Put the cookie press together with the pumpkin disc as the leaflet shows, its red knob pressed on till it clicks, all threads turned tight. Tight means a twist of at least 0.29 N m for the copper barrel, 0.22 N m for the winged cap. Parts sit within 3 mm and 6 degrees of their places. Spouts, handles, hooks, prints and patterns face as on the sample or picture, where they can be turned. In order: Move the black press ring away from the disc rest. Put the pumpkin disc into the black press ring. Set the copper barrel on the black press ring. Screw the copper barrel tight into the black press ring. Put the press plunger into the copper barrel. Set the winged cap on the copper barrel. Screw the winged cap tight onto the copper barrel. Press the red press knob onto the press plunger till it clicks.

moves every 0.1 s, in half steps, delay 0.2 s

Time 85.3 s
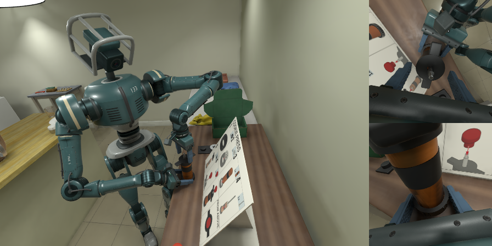C530 R485671407581545538542500409067e369634371 L486635405500600500430500572077e530567465

L500502500502378499500e500500500
L500498500502378499500
L500498500502378499500
L500500500500378500500
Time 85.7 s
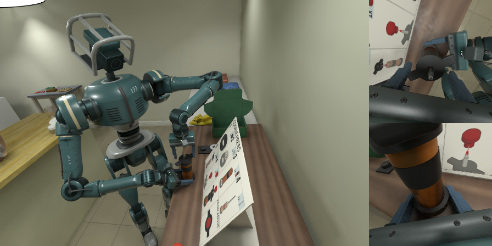C530 R485671407581545538542500409067e369635371 L486635405500600500400500490077e530567465

L500502500500378500500e500498500
L500500500501378502500
L500500500503378500500
L500500500503378500500
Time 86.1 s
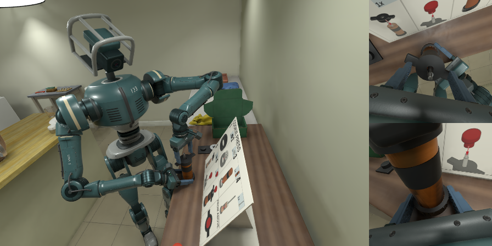C530 R485671407581545538542500409067e369635371 L486635405500600500445500416077e530567465

L500502500502382499500e500498500
L500508500502402499500
L498514501500430500500
L500524500500462500500
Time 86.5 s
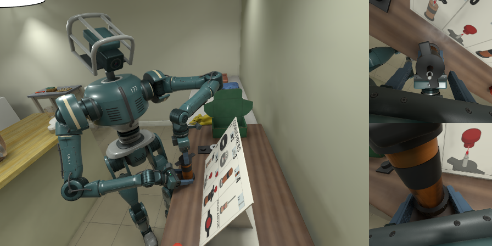C530 R485671407581545538542500409067e369635371 L486635405500600500530500405077e530567465

L500534500500486500481
L500524500
hold
hold
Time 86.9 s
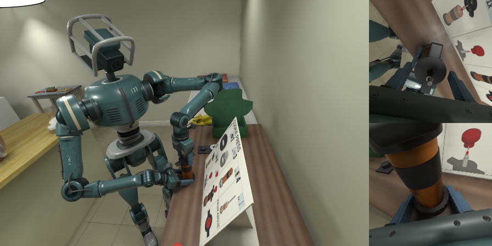C530 R485671407581545538542500409067e369635371 L486640405500600500560500420076e530570464

L500500500
hold
L500500500500502500493
hold
hold
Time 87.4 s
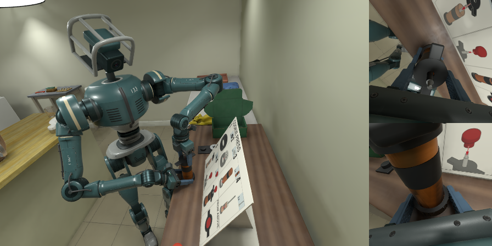C530 R485671407581545538542500409067e369635371 L486641405500600500560500420064e530570464

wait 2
L500500500500524500500
L500502500500554500500
L500502500500584500500e499494496
L500502500498608501500
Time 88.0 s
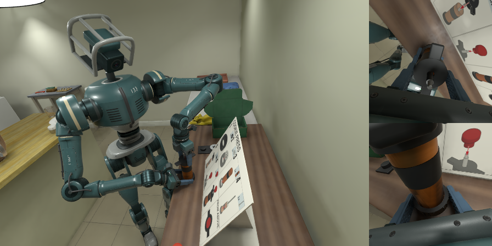C530 R485671407581545538542500409067e369635371 L486641405500600500554500416064e530570464

L500502500498620501500
L500502500497622500500
L502502499498622501500e500490500
L502502499498622501500
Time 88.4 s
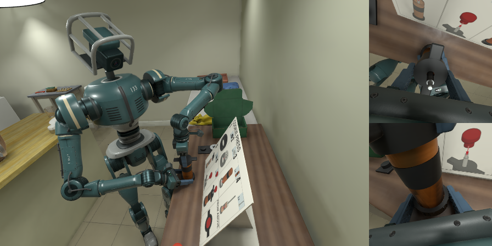C530 R485671407581545538542500409067e369634371 L486641405500600500484500401064e530570464

L500502500498622501500
L500502500497622500500
L500502500497622502500
L500502500498622501500e499492498
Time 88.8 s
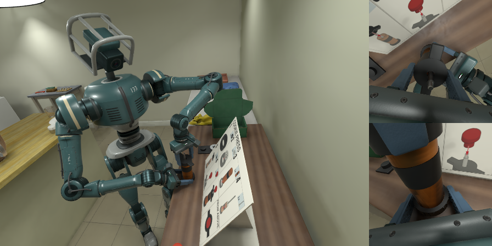C530 R485671407581546538542500409067e369634371 L486641406500600501413501450064e529568464

L499502498498622501500
L499502498498622501500
L499502498498624504500
L500502500498622504500
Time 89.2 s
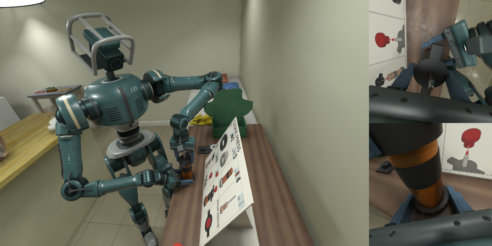C530 R485671407581545538542500409067e369634371 L486642406501600500407501537064e529567463

L500502500500622503500e499492498
L500502500500622503500
L498502501500622503500
L498502501498622501500
